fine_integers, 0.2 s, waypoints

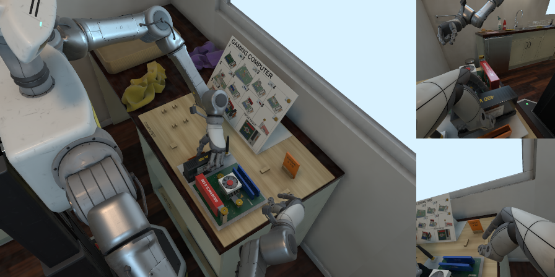R 526 -306 185, 14 76 -64, 98 -17 0, 6, tips 16 34 134, 17 67 135, 7 47 80, -11 43 71. L 438 -5 85, -50 0 -86, 5 100 -2, 54, tips 13 -15 134, 25 -86 135, 7 -86 135, -11 -87 132. Base. Camera 81 -602 1133, 33 51 -79, 84 -53 0
52574,-30570,18468,-18673,-15689,-8769,644,1592,3440,13387,1677,6660,13547,701,4747,8038,-1068,4336,7102,43832,-509,8484,-677,-26141,115,5450,1284,-1549,13379,2532,-8640,13505,680,-8597,13541,-1131,-8732,13158,0,0,0

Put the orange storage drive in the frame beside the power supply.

52583,-30560,18469,-18677,-15693,-8765,2855,1289,1629,13646,1777,8732,13807,551,5347,10338,-1066,4319,7097,43830,-512,8489,-677,-26139,115,5427,1284,-1521,13348,2536,-8630,13507,681,-8587,13546,-1127,-8777,13154,4,-7,2
